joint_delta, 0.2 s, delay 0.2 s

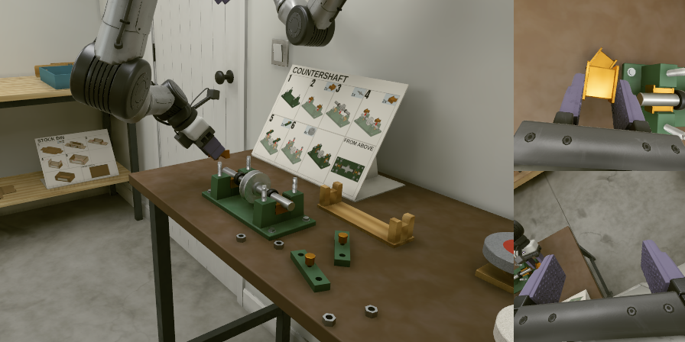R joints 35 1 8 94 48 -108 127, 593 -162 454, 25 72 -64, 94 -34 -1, 94. L joints 3 21 -44 91 56 -61 113, 303 40 91, -10 -63 -77, -99 10 5, 36. Torso joints 753. Base. Camera -651 594 437, 76 -55 -34, -58 -81 2

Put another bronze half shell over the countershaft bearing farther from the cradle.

R500500500500500501500500 L379563508643436528601465
